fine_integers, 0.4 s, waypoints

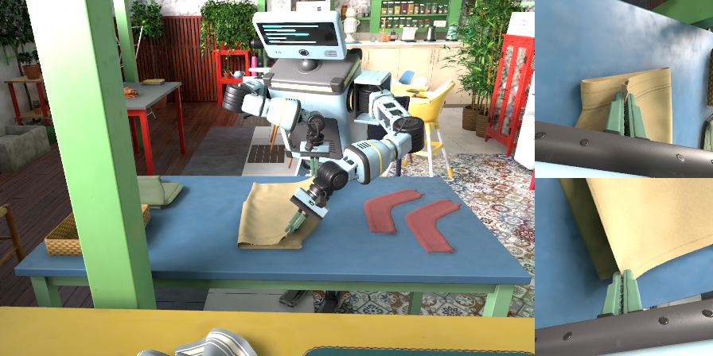R 257 102 64, 0 0 -100, 37 -93 0, 2. L 682 221 49, 48 -43 -76, 11 -83 54, 3. Base. Camera 1630 730 663, -79 -49 -38, -52 85 -2
25653,10202,6363,-30818,-5951,22,225,68192,22106,4852,25213,3349,6038,324,0,0,0

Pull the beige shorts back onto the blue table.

24817,13245,3632,-30729,-6361,-173,0,67595,24081,3717,24865,3777,6137,0,0,0,1
